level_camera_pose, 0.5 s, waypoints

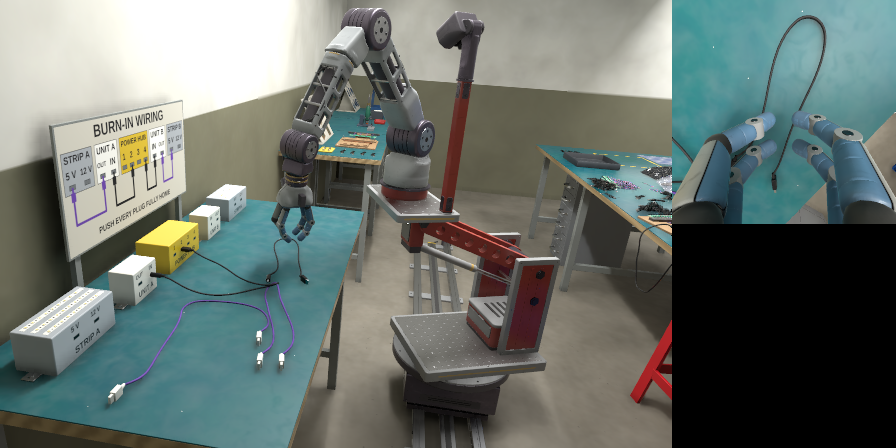R -91 490 1262, -5 99 10, 88 0 47, 17, tips 18 -17 146, 18 17 147, -18 17 147, -18 -17 147. Base. Camera 570, 2 34 94, 100 -6 0
R477623565495599510588500547017t500500500i500500500m500500500r500500500 B500500500

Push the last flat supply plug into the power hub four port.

R475630553494599509584500554018m500501500 B500501500
